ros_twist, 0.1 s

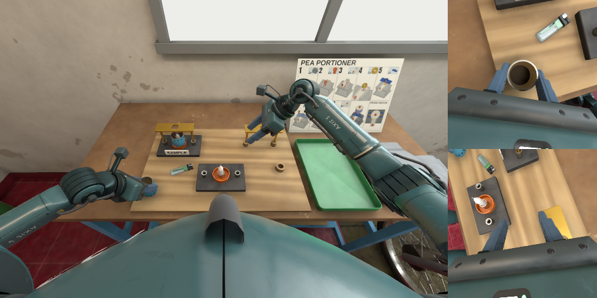R 535 -94 138, 7 58 -81, 99 -13 0, 58. L 385 251 54, 48 -22 -85, -44 -90 -1, 48. Base. Head 0 50. Camera 106 0 565, 64 0 -77, 0 -100 0

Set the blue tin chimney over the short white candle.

right_twist: {linear: {x: 0.140, y: -0.133, z: 0.008}, angular: {x: 0.06, y: 0.00, z: 0.33}}
right_gripper: {position: 0.058}
left_twist: {linear: {x: 0.000, y: 0.000, z: 0.000}, angular: {x: 0.00, y: 0.00, z: 0.00}}
left_gripper: {position: 0.044}
cmd_vel: {linear: {x: 0.000, y: 0.000}, angular: {z: 0.00}}
head: {pan: 0.00, tilt: 0.00}
